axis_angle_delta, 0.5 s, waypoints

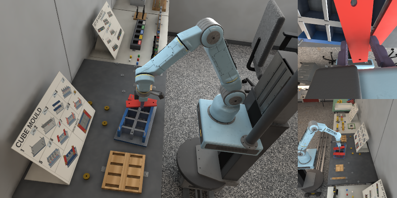R 533 119 124, -1 0 -100, 23 -97 0, 43. Base. Camera 511 857 928, -1 -70 -71, -99 -8 10

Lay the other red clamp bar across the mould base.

position: 2.6 14.0 0.4; rotation: -0.02 -0.01 -1.00 18.5; gripper: 3.4
